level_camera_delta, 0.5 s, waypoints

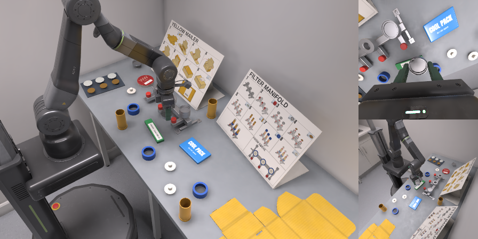R -50 927 954, 0 100 0, 22 0 -97, 51. Base. Camera 1087, 0 71 70, 100 0 0

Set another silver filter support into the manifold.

R513517662500458500498 B500500500
